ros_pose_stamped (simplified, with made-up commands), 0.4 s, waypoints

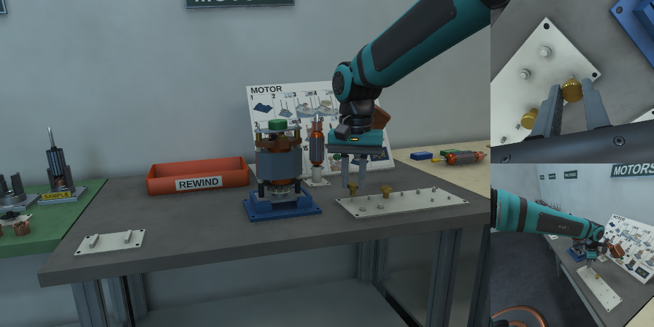R 614 -149 53, 0 0 -100, 76 65 0, 23. Base. Camera 110 379 313, 86 -43 -28, -47 -88 -6
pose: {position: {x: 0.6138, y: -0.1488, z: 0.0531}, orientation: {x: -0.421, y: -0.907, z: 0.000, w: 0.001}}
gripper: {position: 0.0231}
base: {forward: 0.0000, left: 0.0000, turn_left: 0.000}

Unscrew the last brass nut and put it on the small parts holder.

pose: {position: {x: 0.6134, y: -0.1477, z: 0.0427}, orientation: {x: -0.421, y: -0.907, z: 0.000, w: 0.002}}
gripper: {position: 0.0120}
base: {forward: -0.0001, left: -0.0002, turn_left: 0.000}
